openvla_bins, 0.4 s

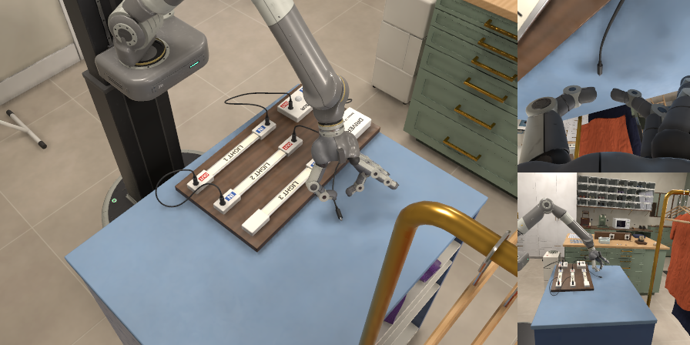R 207 58 1307, 20 88 43, 97 -24 5, 22, tips 0 -24 158, 30 125 156, 0 21 161, -30 125 157. Base. Camera 1988, -3 -63 -77

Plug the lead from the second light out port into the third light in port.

127 142 150 128 128 127 37 128 128 128 128 128 128 128 128 128 128 128 128 128 128 128
